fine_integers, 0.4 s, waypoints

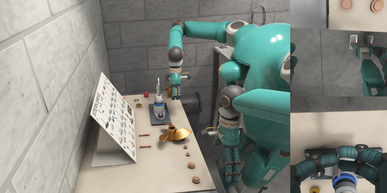R 361 -167 888, 1 0 -100, -3 100 0, 0, tips 0 -9 128, 12 8 130, -12 7 130. L 276 308 907, 0 0 -100, 0 -100 0, 126, tips 0 75 145, 12 -74 147, -12 -74 147. Base. Camera 535 842 1453, -2 -88 -47, -100 5 -5
36062,-16663,88799,-499,31264,9,0,0,-946,12849,1152,755,12965,-1151,682,12991,27627,30751,90688,31387,18,-33,12610,0,7514,14545,1152,-7403,14656,-1151,-7403,14656,0,0,0

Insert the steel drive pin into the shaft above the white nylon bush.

38756,-15608,92197,-226,31267,7,0,0,-754,12736,1152,649,12926,-1152,571,12967,27619,30742,90670,31386,20,-40,12610,0,7514,14545,1152,-7403,14656,-1151,-7403,14656,-7,17,0
